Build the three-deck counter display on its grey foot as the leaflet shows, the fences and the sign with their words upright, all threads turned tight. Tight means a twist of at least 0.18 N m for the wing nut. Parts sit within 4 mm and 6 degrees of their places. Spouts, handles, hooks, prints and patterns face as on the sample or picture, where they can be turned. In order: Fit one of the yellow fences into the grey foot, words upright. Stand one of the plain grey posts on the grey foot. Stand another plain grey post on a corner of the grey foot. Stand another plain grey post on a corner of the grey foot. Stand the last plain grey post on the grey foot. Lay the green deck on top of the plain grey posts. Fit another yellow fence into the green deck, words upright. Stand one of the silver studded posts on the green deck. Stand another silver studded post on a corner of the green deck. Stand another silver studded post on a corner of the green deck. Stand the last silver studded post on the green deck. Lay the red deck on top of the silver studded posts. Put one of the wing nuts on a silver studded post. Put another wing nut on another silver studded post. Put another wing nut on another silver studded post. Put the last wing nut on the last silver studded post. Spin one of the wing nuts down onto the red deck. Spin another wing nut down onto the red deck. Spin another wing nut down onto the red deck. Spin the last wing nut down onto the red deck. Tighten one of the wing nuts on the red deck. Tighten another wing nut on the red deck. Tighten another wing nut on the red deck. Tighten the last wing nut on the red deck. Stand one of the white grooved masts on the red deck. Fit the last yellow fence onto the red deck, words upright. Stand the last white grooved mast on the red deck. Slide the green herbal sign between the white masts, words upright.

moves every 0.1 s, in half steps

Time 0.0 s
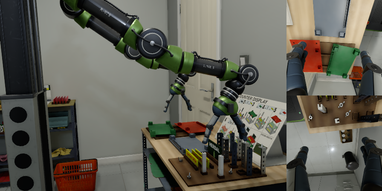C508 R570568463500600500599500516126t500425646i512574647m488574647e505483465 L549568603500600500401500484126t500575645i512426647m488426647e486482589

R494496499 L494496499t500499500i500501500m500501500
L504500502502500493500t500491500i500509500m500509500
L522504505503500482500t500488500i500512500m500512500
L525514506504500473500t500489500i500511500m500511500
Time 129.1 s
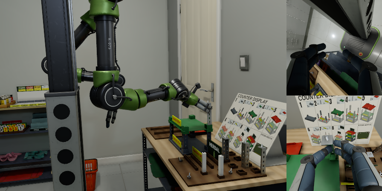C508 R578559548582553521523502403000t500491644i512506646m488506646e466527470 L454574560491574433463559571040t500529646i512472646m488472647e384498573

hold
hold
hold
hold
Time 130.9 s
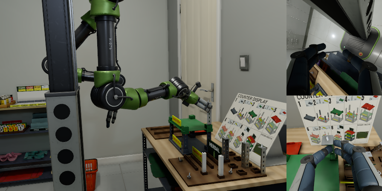C508 R578558548581555519522501403000t500491644i512506646m488506646e466527470 L454574560490574433463559571040t500529646i512472646m488472647e384498573

R500514500
R500514500
R499514498
R499514498
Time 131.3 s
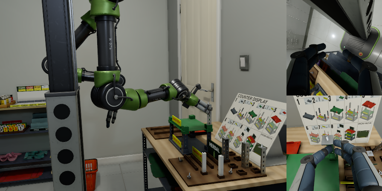C508 R578561548581555519522501403000t500491644i512506646m488506646e466527470 L454574560490574433463559571040t500529646i512472646m488472647e384498573

R499514498
R500514500
R500512500
hold
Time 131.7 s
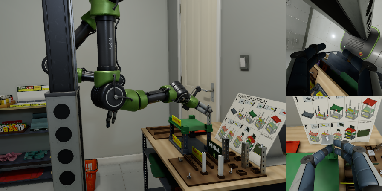C508 R578563548581555519522501403000t500491644i512506646m488506646e466527470 L454574560490574433463559571040t500529646i512472646m488472647e384498573

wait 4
R499502498
hold
Rt500509496m500490495
hold
hold
Rt500505498i500495498m500495498
Rt500501500i500499500m500499500
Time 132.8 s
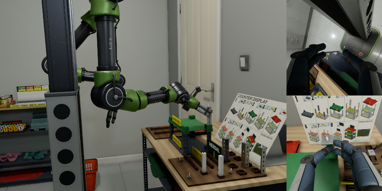C508 R578564548581555519522501403000t500490644i512506646m488506646e466527470 L454574560490574433463559571040t500529646i512472646m488472647e384498573

Rt500499500i500501500m500502500
Rt500498500i500503500m500503500
Rt500497500i500504500m500504500
Rt500492500i500510500m500509500
Rt500487500i500514500m500514500
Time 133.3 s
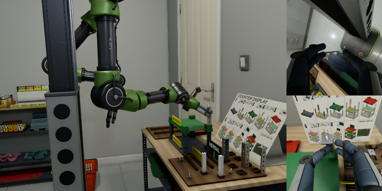C508 R578564548581555519522501403007t500486645i512511646m488510646e466527470 L454574560490574433463559571040t500529646i512472646m488472647e384498573

Rt500490500
Rt500494501m500508501
Rm500504501
R500500503
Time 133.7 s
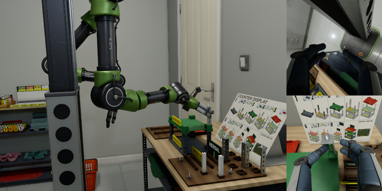C508 R578564548581555519522501403029t500476645i512522646m488522646e466527470 L454574560490574433463559571040t500529646i512472646m488472647e384498573

R498500507
R496500511
R494498512
R496490511
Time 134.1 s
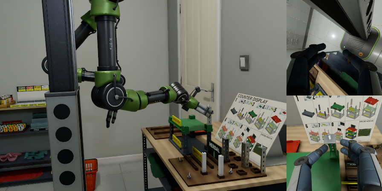C508 R578564549581555519522501403030t500476646i512523646m488522647e467527471 L454574560490574433463559571040t500529646i512472646m488472647e384498573

R498472507
R500452503
R500434500
R502420496500502503500
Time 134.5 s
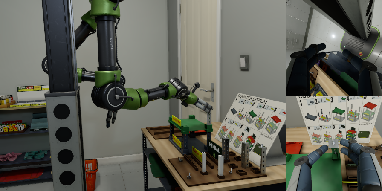C508 R577557550581555519522501403030t500476646i512523646m488522647e467527471 L454574560490574433463559571040t500529646i512472646m488472647e384498573

R507408489501504507500
R522418467502512522500
R549454430502524544500
R570498395503534564500
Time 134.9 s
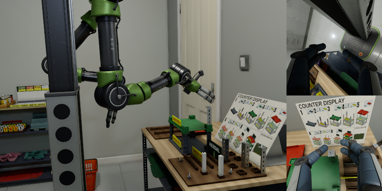C508 R579545547578561517519503402030t500476646i512523646m488522647e470527473 L454574560490574433463559571040t500529646i512472646m488472647e384498573

R580532376503540574500
R579550369505542576500
R577558369503544574500
R571562368504544572500
